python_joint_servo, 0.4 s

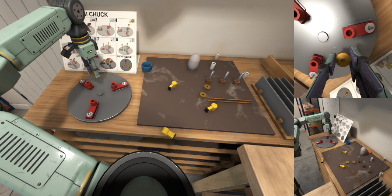R joints -72 110 84 90 70 95 -151, 712 212 957, 0 -1 -100, 76 65 -1, 28. Torso joints 614. Camera 232 -4 1338, 63 -4 -78, -6 -100 0
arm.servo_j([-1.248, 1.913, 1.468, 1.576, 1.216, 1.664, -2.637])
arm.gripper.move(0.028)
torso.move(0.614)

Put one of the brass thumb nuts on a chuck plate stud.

arm.servo_j([-1.259, 1.898, 1.530, 1.396, 1.255, 1.660, -2.617])
arm.gripper.move(0.019)
